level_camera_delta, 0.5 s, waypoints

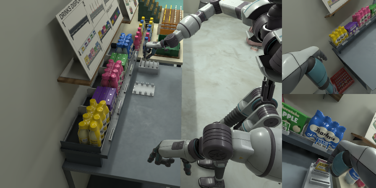R 89 964 1533, -34 94 6, -88 -34 33, 0, tips 21 47 153, 25 65 155, 9 55 79. L 139 731 431, 0 100 -1, 95 0 -32, 85, tips 21 14 152, 22 -130 152, 9 -54 93. Base. Camera 1089, 3 67 74, 100 -5 0

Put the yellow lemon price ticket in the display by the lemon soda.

R484454424499500500500t501510497i501491497m500500500 L500500500500500500501t501500500m500500499 B500500500
